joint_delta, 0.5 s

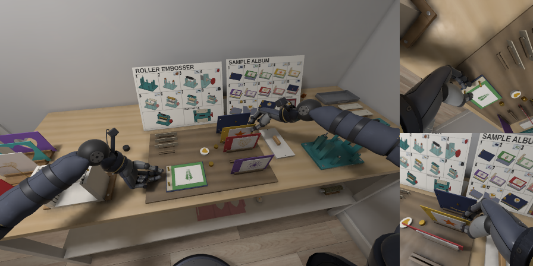R joints 62 70 -73 91 98 -36 22, 585 -327 93, 0 53 -85, 100 -1 -1, 3, tips 15 37 124, 24 55 126, 6 55 126, -10 40 66, -22 39 59. L joints 44 48 -57 112 81 -72 140, 452 83 57, -2 -92 -38, -2 -38 92, 14, tips 15 -33 125, 24 -61 125, 6 -64 125, -10 -41 60, -22 -41 55. Torso joints 661. Base. Head -10 46. Camera 130 -14 574, 69 -12 -72, -17 -98 0

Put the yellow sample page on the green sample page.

R510504505508494487513497t502516495i498491498m499491496r500500497l501500497 L615436457451430394347499t500501500i500500500m500503500r501501504l501501503
